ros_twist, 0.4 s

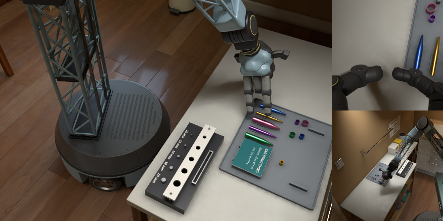R 663 -262 85, 49 17 -85, -24 -92 -32, 14, tips 0 -20 158, 30 125 157, 0 18 160, -30 122 159. Base. Camera 406 -1126 881, -7 66 -75, 100 10 0

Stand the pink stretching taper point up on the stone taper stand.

twist: {linear: {x: 0.019, y: -0.008, z: -0.044}, angular: {x: 0.00, y: 0.00, z: 0.00}}
gripper: {position: 0.014}
thumb: {thumb_x: 0.000, thumb_y: 0.000, thumb_z: 0.000}
index: {index_x: 0.000, index_y: 0.000, index_z: 0.000}
middle: {middle_x: 0.000, middle_y: 0.000, middle_z: 0.000}
ring: {ring_x: 0.000, ring_y: 0.000, ring_z: 0.000}
cmd_vel: {linear: {x: 0.000, y: 0.000}, angular: {z: 0.000}}
